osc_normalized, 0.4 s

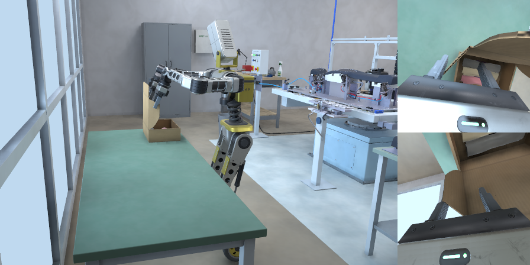R 528 -132 224, 42 2 -91, -4 100 0, 70. L 517 120 224, 42 2 -91, 4 -100 0, 70. Base. Camera 714 2169 580, -22 -94 -25, -98 22 2

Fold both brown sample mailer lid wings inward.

[0.165, 0.001, 0.002, 0.000, 0.000, 0.000, -0.27, 0.167, -0.001, 0.000, 0.000, 0.000, 0.000, -0.27, -0.167, 0.000, -0.003]
